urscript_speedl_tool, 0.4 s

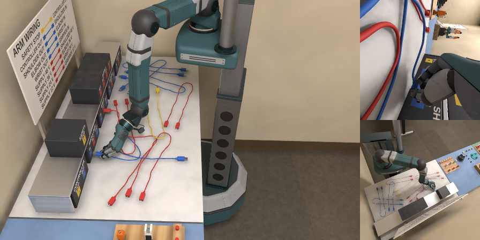R -303 986 906, -79 60 -11, 6 -10 -99, 2, tips 15 36 124, 16 60 125, 6 45 62. Base. Camera 1814, 1 66 75, 100 -1 0

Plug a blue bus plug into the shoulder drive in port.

speedl(in_tool([-0.009, 0.002, 0.012, 0.02, -0.01, 0.01]), a=5)
rq_move(255)
set_thumb([0.000, 0.000, 0.000])
set_index([0.000, 0.000, 0.000])
set_middle([0.000, 0.000, 0.000])
set_base([0.000, 0.000, 0.000])
